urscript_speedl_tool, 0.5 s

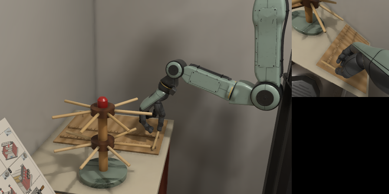R 58 631 1276, 21 98 -5, -96 22 18, 15, tips 20 39 149, 31 73 150, 8 73 150, -13 48 80. Camera 712, 1 36 93, 100 -3 0

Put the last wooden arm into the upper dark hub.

speedl(in_tool([-0.008, 0.000, 0.037, 0.02, 0.00, -0.03]), a=5)
rq_move(221)
set_thumb([0.000, 0.000, 0.000])
set_index([0.000, 0.000, 0.000])
set_middle([0.000, 0.000, 0.000])
set_ring([0.000, 0.000, 0.000])
